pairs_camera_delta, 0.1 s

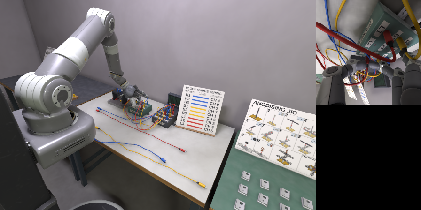R -121 1 1184, 55 73 41, 13 -56 82, 5, tips 0 -17 159, 30 95 176, 0 11 161, -30 95 177. Camera 667, 4 -87 -49

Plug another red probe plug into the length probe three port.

position x=-1 y=+1 z=+1 rotation rx=-0.1 ry=-0.8 rz=+1.3 grip=-4 thumb thumb_x=+0 thumb_y=+15 thumb_z=-9 index index_x=+0 index_y=+0 index_z=+0 middle middle_x=+0 middle_y=-22 middle_z=-15 ring ring_x=+0 ring_y=+0 ring_z=+0
